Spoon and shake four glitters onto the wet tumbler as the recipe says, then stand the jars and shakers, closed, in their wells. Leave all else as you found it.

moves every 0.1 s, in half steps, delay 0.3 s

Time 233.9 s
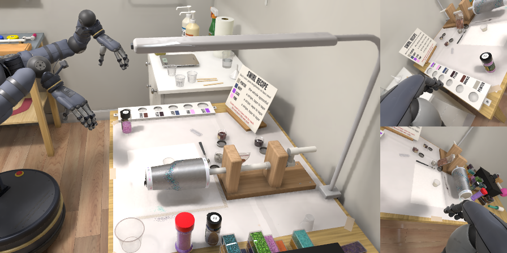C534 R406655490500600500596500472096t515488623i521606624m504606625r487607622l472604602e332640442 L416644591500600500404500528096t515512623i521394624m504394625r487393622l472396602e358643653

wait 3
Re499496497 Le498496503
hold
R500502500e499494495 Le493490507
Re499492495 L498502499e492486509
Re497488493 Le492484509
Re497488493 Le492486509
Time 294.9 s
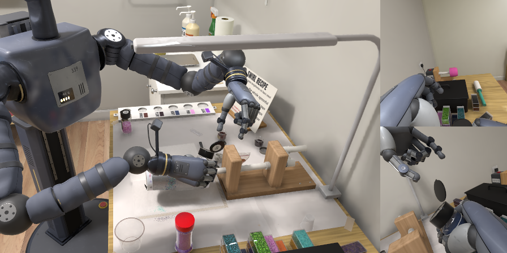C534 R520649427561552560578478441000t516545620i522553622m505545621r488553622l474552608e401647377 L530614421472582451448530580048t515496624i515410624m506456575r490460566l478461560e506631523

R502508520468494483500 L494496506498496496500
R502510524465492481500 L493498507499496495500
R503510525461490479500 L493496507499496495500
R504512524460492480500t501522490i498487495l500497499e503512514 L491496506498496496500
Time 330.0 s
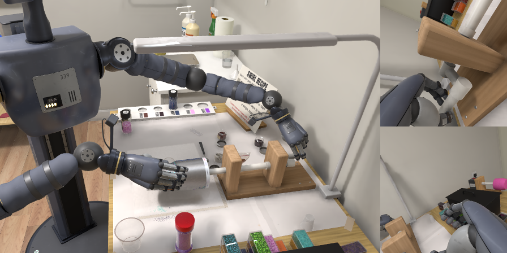C534 R493640414568550553570479431061t515509625i521584625m504585625r487585622l472587609e373643371 L605681480552585493481520596016t515468624i524437626m506437625r490458556l478459551e507636540

L500518496461500490500
L500518496463500491500
L500512496474500493500
L500508496484500495500t501492498i499505499m500504499
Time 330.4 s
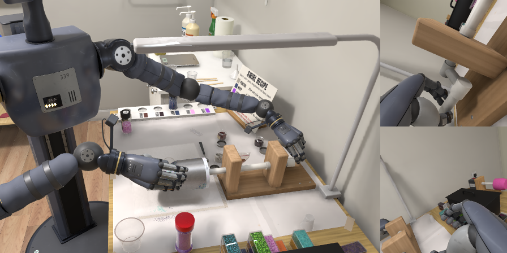C534 R493640414568550553570479431061t515509625i521584625m504585625r487585622l472587609e373643371 L605684479556577471483546587016t515468624i524437626m506437625r490457556l478458551e501648536

L501504498492500498500t500497499i500502499m500501499
Lt500501500i500499500m500499500
Lt500502500i500498500m500498500
Lt500503500i500497500m500497500
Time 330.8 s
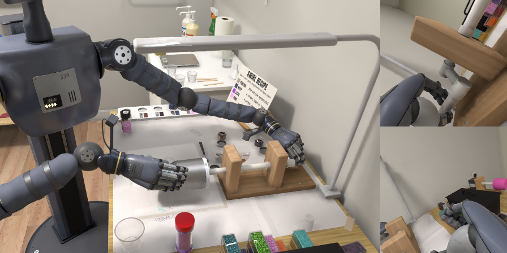C534 R493640414568550553570479431061t515509625i521584625m504585625r487585622l472587609e373643371 L606686478559570460485559579017t515468624i524436626m506436625r490457556l478458551e500653530

Lt500504500i500496500m500496500
Lt500508500i500494500m500494500r500502504l501502503
Lm500496500l500501503
Lr500502506l500501504
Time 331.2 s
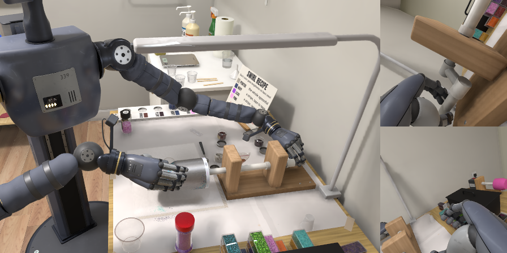C534 R493640414568550553570479431061t515509625i521584625m504585625r487585622l472587609e373643371 L606686478559570460485559579023t515471624i524433626m506433625r490457556l478458551e500653530

Ll500501502
L497498501r500500504l500500502
L493494503r500500502l501502503
L488486509r500500502
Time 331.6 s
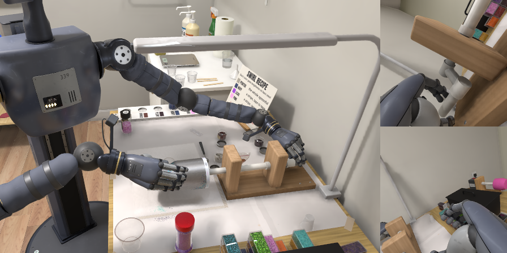C534 R493640414568550553570479431061t515509625i521584625m504585625r487585622l472587609e373643371 L606686478559570460485559579034t515478624i524428626m507429625r490459562l478460555e500653530

L482476515r500500502l501501503
L475470518r500500502
L479474515i499500499
L485482509e489494529
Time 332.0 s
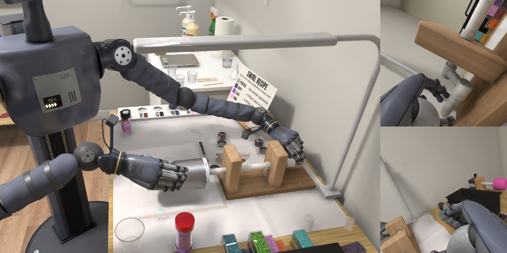C534 R493640414568550554570479431061t515509625i521584625m504585625r487585622l472587609e373643371 L602682480559570460484559580034t515478624i524428626m507429625r490459565l479461559e497653535

Le497494517
L497498501
hold
hold
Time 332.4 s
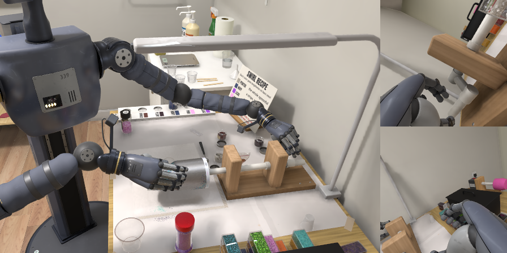C534 R493640414568550553570479431061t515509625i521584625m504585625r487585622l472587609e373643371 L600679482559570460485559579034t515478624i523428625m507429625r490459566l479461560e495653542

hold
Lt500504501i500495502m499504498
Lt500514502i498484503m499517487
Lt500525500i496474500m499526469
Lt500528498i493474497m500522461
Lt500520497i494483496m501509470
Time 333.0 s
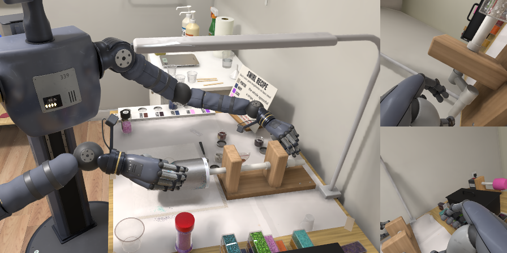C534 R493640414568550553570479431061t515509625i521584625m504585625r487585622l472587609e373643371 L600679482559570460485559579037t515480625i523424627m506432624r490459566l479461560e494653542

Lm501501482
Lm500500491
Lm500500495
L498498499500502500500t500496501i499509502m500500498
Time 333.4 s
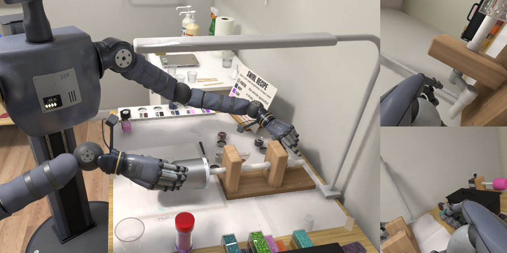C534 R493640414568550553570479431061t515509625i521584625m504585625r487585622l472587609e373643371 L600679482559570460485559579069t515510624i516395624m506457581r490459566l479461560e494653542

R495502501 L495486492502506504500t500489501i499511501
R489506503 L490470482505512508500t500487501i500511501
R481510505498502499500 L481448465511522513500t500493500
R474512508497504498500 L474430451515532518500t500496500i500504500
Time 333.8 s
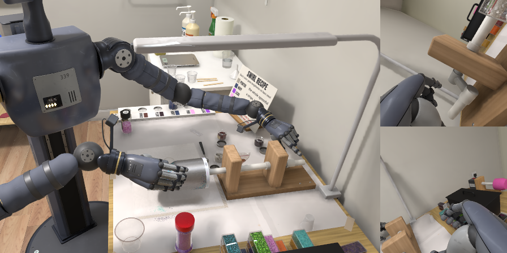C534 R493640414568550553570479431061t515509625i521584625m504585625r487585622l472587609e373643371 L599678481557571459486558580062t515506624i515403625m506457574r490459566l479461560e495652542

R469514509 L469418443517536522500t500498500i500504500
R468518511498502499500 L467416442518538525500t500492501i500508501m500500498r500500498l500499498
R469518509497502498500 L467416442519538523500t500498500i500502500m501500500r500501500l500499500
R471516508497502498500 L464422443518536520500t500501499i500498499m500500501l500500501
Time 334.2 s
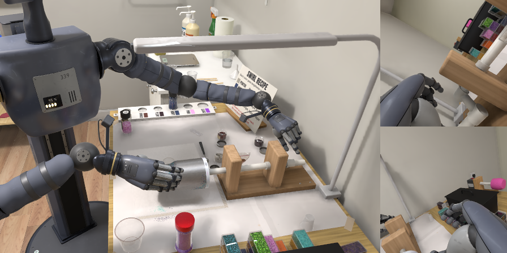C534 R487643415569551551568477431061t515509625i521584625m504585625r487585622l472587609e368647372 L593664471538581456497548587050t515498624i515410625m506457574r490459566l479461560e504639543

R477512507498502499500 L452444440516532517500i500496499r500500501
R485508505 L441466436516528512500
R492502502 L429490433516524505500
R497502501 L420506432514520499500e500506493
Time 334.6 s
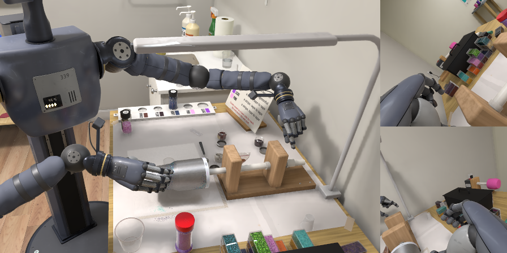C534 R481646417571551549567475430061t515509625i521584625m504585625r487585622l472587609e362651375 L584649459514591461514537592048t515496624i515411625m506457574r490460566l479461560e514628532

L417516433513518498500e497512493
L416516434513518498500e499514483
L415518432514520499500e501512472
L415516432513520498500
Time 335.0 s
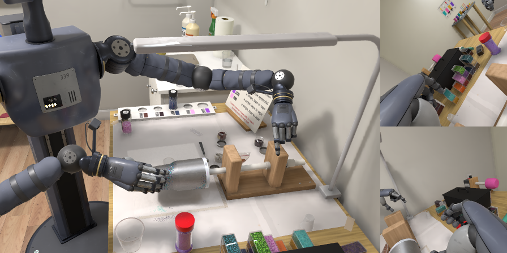C534 R480647417571551549567475430061t515509625i521584625m504585625r487585622l472587609e361652375 L569649446507595470527527592049t515497624i515410625m506457574r490460566l479461560e515629528

L415516432513520498500
L415516432513518498500
L417516433515518498500
L417516433515520498500
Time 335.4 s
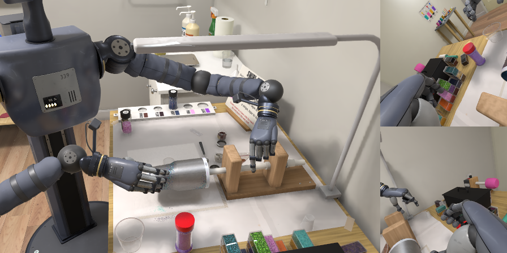C534 R480647417571551549567475430061t515509625i521584625m504585625r487585622l472587609e361652375 L550653432505598479541517590049t515497624i515410625m506457574r490460566l479461560e515632520

L415516432513520498500
L415516432513518498500
L414516433514518499500
L416516434514518499500
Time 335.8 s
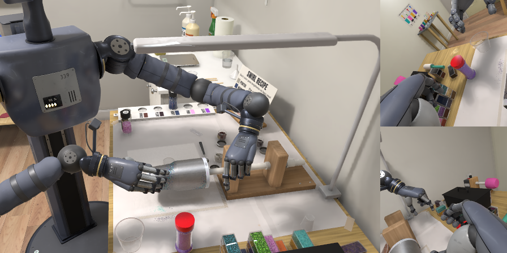C534 R480647417571551549567475430061t515509625i521584625m504585625r487585622l472587609e361652375 L529657415504600491556505583049t515497624i515410625m506457574r490460566l479461560e515634507

L419516437513518498500
L426514441511516497500
L443510456508512498500
L463506473505508499500
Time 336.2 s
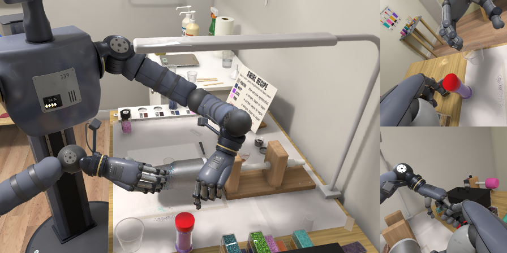C534 R480647417571551549567475430061t515509625i521584625m504585625r487585622l472587609e361652375 L513660403505600500565497576049t515497624i515410625m506457574r490460566l479461560e511635489

L484504488503504499500
hold
L500500500
hold
